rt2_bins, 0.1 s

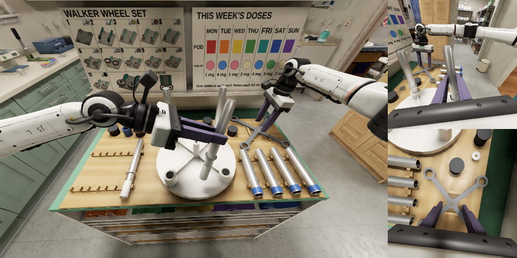R 617 -344 64, 0 12 -99, 100 -1 0, 60. L 391 -81 237, 4 -92 -40, -96 -15 23, 24. Base. Head -3 44. Camera 152 -4 495, 72 -3 -69, -5 -100 0

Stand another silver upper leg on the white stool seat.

0 128 128 128 128 128 128 135 126 121 128 119 120 118 255 128 128 128 128 128
